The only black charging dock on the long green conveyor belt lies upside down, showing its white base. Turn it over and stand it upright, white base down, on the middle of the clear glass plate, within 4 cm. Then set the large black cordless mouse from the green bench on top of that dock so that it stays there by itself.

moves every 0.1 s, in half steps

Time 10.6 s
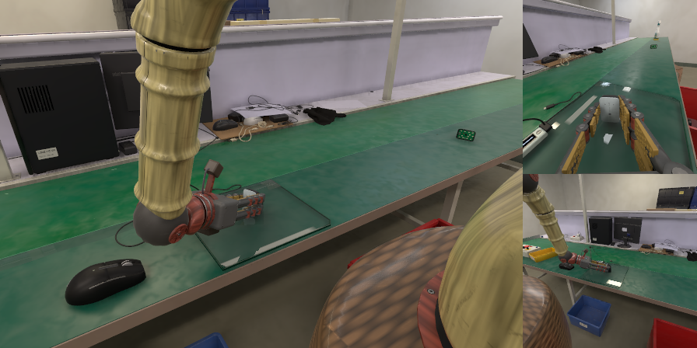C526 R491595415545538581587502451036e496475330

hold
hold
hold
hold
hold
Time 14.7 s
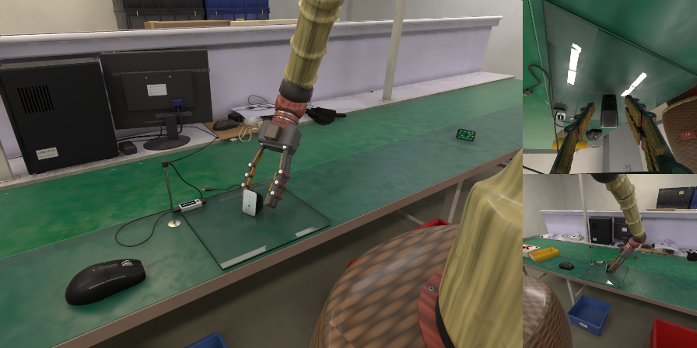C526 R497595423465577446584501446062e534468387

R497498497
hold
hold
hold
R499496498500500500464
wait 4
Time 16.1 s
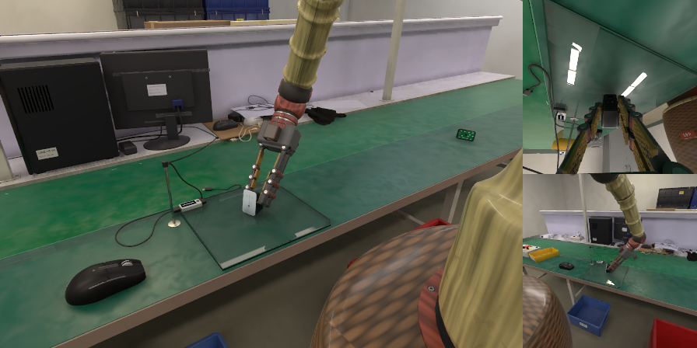C526 R496595423465577446584501446033e534468387

R499490496503500497500
R500476494511500493492
R498464493519500487500
R497460491527500481500
R495466490530498476500
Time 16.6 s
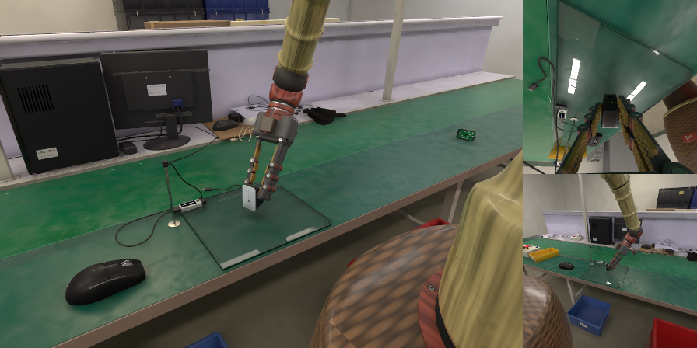C526 R496590422471585456584500446033e531456380

R493474489533498474500
R494482492533500474500
R495486490532500476500
R495488490530500476500
R495490490531500474500
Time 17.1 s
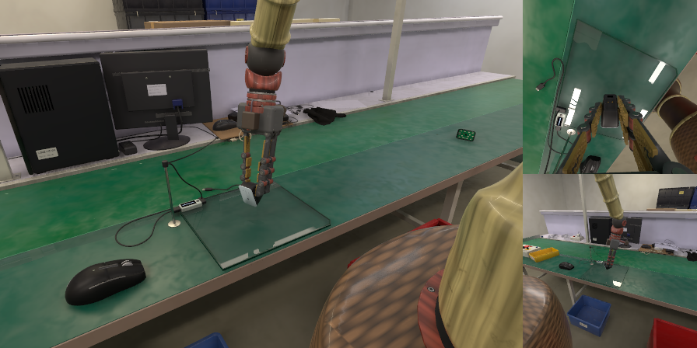C526 R495586420492598482584497446033e523440366

R495492490533500474500
R495494490533500474500
R495494488532500476500
R495496488532498476500
R495496490533498474500
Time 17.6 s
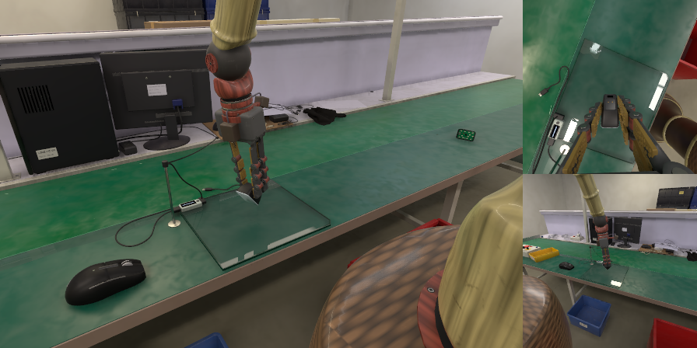C526 R493586418514598511583494445033e514434354

R495500490533500474500
R495502490533502474500
R496504493533500474500
R498506493533500474500
R498510493535500475500
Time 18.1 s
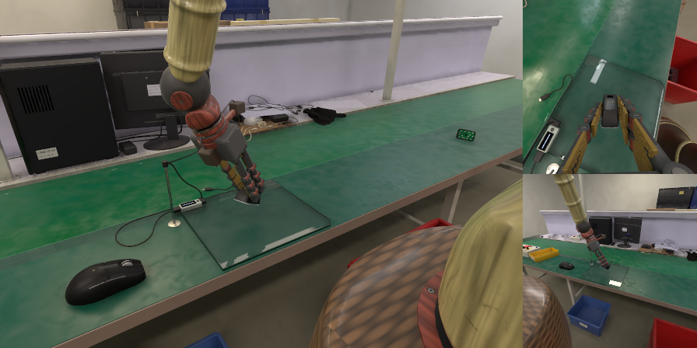C526 R491587415535586537582491443033e503439345

R498512493535500475500
R498514493535500475500
R498516493532500476500
R500522494530500477500
R500524494527498481500
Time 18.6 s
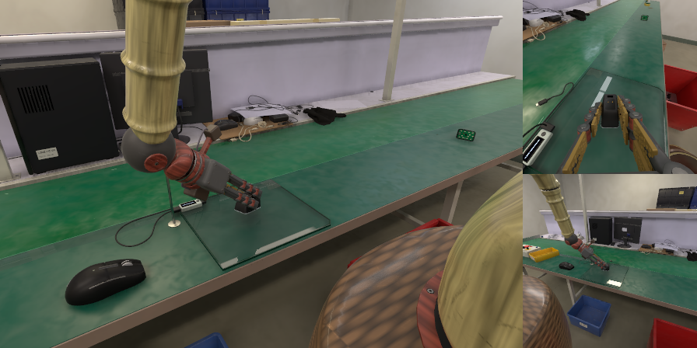C526 R490592413551563558579491440033e491455341

R502526494521498485500
R501520496515500490500
R502510499
hold
hold
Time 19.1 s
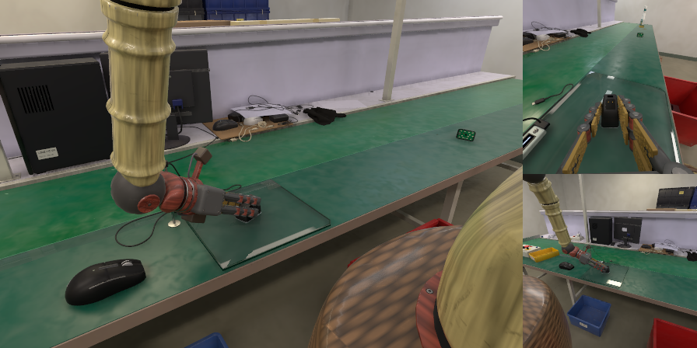C526 R489596413556551565579491439033e485465340

R504500499498500501513
hold
hold
R504500499498500499500
hold
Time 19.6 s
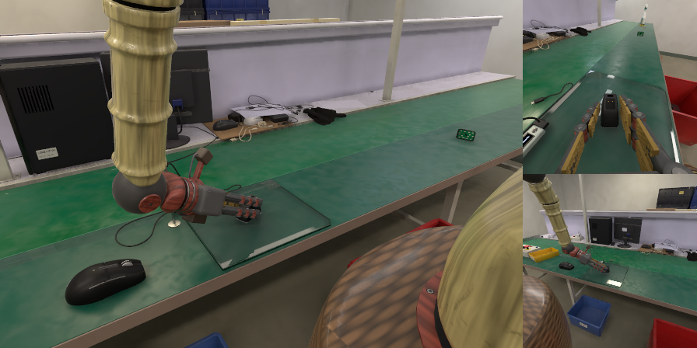C526 R489597413556552565579491439044e485465340

hold
R499486496499500502540
R495468490498500508540
R483448478494502515540
R471436458490504526538
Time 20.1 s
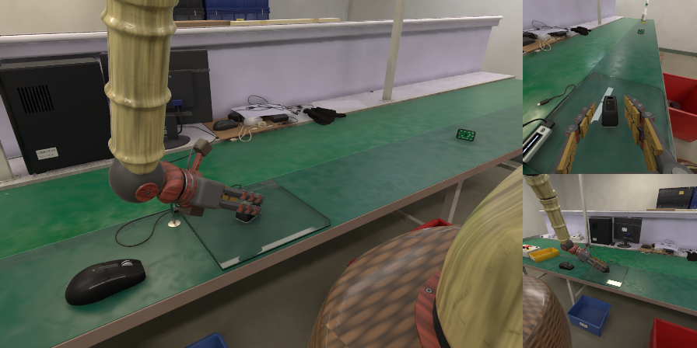C526 R488591411553556564579494439064e487458338

R457438441486506533500
R447452426483508537500
R440470420481508536500
R434482420481508536500
R430488421481510536500
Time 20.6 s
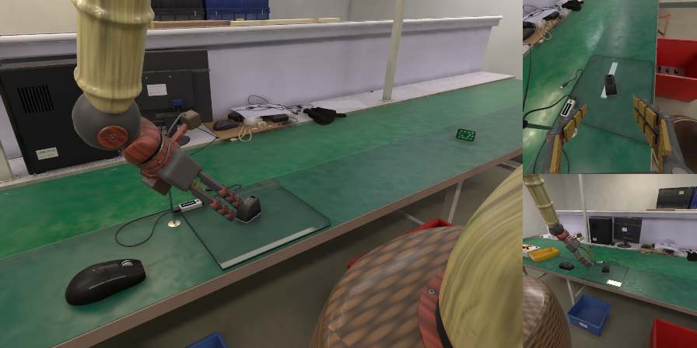C526 R474581393535577552575510435094e494438325

R427492422482510534500
R425496423480508532500
R422500425478508531500
R419504428478510531500
R416508431478512533500
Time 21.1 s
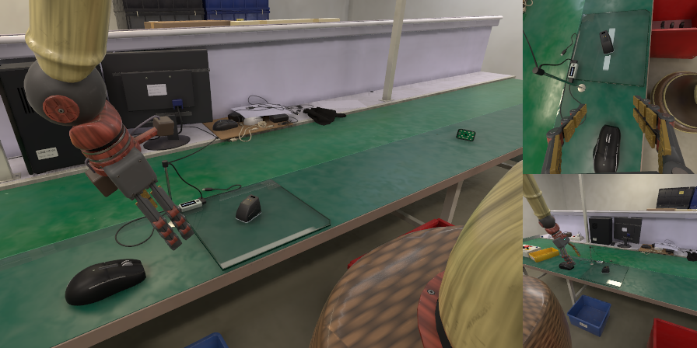C526 R453581373515592537565519427094e495431318

R417514436476510532500
R417514442476510532500
R427516449477510529500
R442512462481508523500
R461508476487504517500
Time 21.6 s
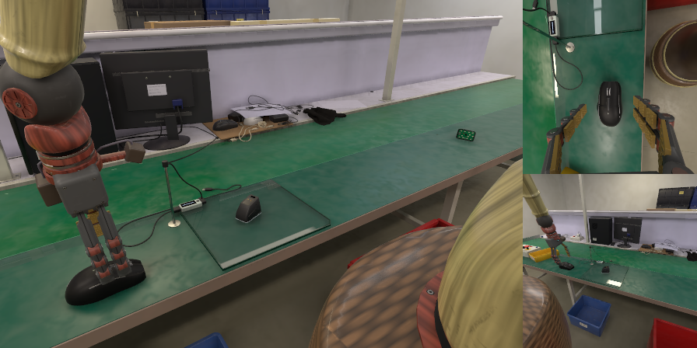C526 R434585360494598519553519418094e491431318

hold
R497498495
R502496499499500502500
hold
hold
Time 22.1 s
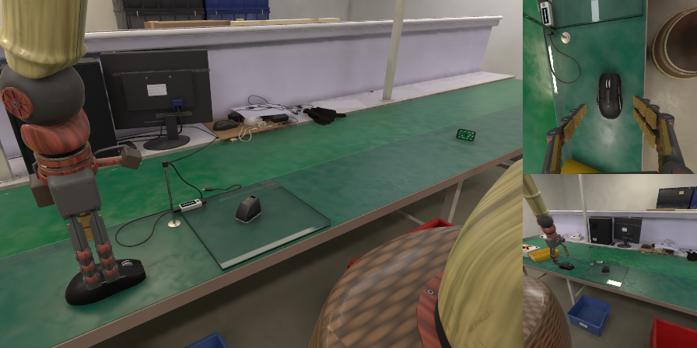C526 R431585358490598516552519417094e491431319

hold
hold
R504496499
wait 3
R498516501
R493534502
